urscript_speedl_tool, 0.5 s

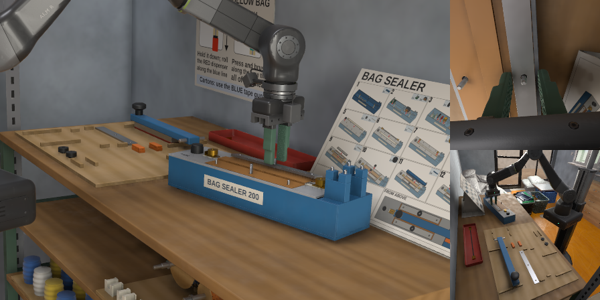R 116 362 1447, 0 100 0, 69 0 72, 29. Base. Camera 461, 1 24 97, 100 -4 0

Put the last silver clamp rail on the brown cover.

speedl(in_tool([0.183, 0.026, -0.080, 0.00, 0.00, 0.07]), a=5)
rq_move(182)
set_base([0.000, 0.000, 0.000])
